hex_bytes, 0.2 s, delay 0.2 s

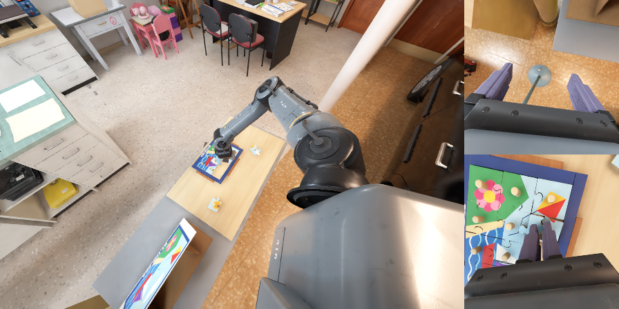R -25 858 455, 6 93 36, 99 0 -17, 10. L -204 691 -444, -26 96 -5, 52 18 84, 94. Base. Head -73 61. Camera 903, 0 88 48, 100 0 0

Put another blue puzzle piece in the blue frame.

800800800800800800FED800800800800800800000800800800800800
